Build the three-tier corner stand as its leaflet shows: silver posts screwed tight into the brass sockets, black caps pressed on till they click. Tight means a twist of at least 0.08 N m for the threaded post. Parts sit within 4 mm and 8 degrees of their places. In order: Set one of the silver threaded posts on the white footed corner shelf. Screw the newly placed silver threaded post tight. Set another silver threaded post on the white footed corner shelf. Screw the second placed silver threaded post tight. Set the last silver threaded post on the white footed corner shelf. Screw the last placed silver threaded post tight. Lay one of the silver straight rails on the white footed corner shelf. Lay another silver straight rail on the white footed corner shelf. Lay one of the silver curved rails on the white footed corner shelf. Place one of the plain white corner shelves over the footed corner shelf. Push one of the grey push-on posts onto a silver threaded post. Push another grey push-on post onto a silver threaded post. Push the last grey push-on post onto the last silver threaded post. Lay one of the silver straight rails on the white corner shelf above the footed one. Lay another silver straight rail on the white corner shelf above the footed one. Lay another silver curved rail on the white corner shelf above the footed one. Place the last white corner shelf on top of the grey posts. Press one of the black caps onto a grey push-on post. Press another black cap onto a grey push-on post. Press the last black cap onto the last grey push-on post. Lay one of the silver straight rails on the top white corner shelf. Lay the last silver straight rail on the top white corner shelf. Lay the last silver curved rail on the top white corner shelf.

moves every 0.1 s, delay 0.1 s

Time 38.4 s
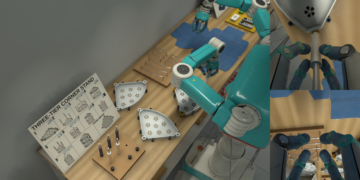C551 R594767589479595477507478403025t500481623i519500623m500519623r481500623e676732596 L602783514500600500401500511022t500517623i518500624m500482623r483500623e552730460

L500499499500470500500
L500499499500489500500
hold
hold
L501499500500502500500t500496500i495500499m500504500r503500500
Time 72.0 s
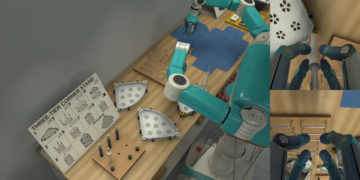C551 R579767583482595475519478404025t500481623i519500623m500519623r481500623e659732599 L558783508500600500414500449022t500517623i517500623m500482623r482500623e543722437

L501499500500498500500
hold
hold
L501498500500502500500t500496500i495500500m500504500r505500500
L501498500500503500500i494500500m500505500
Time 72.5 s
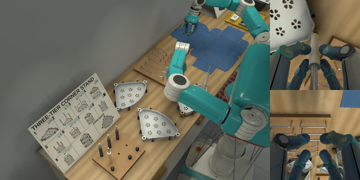C551 R579767583482595475519478404025t500481623i519500623m500519623r481500623e659732599 L558783508500600500416500446022t500517623i517500623m500482623r482500623e543722437

L501498499500503500500t500496500m500505500r506500500
L501499499500504500500t500495501i494500500m500506500r506500500
L500499499500506500500t500496500i499500499m500501499r501500499
L501499499500510500500t500498500i497500499m500503499r503500499
L501499500500526500500t500494496i487500493m500513493r513500493
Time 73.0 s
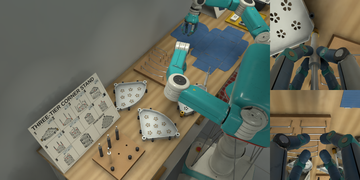C551 R579767583482595475519478404025t500481623i519500623m500519623r481500623e659731599 L558782508500600500411500454013t500512624i513500624m500485624r486500624e543722437

L501499500500544500500t500488492i478500487m500522487r523500487
L501499500500552501500t500483488i473500481m500528481r528500480
L501499499501553501500t500484489i474500482m500527482r528500481
L501499499501553500500
L501498499500553500500t500485490r527500482
